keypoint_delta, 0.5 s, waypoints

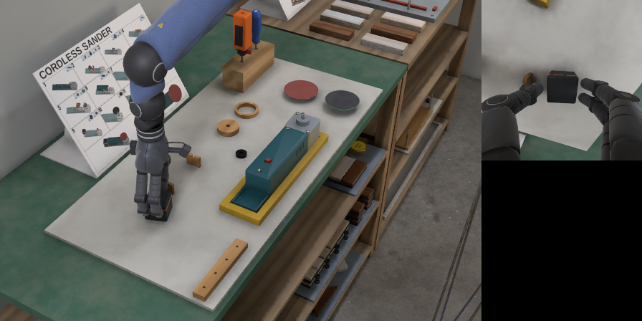R -199 1096 1212, 0 100 0, -18 0 -98, 66, tips 0 -45 177, 15 44 178, -15 44 178. Base. Camera 1158, 0 63 77, 100 0 0

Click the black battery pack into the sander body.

R500505500501500503499500494t500500500i500500500m500500501
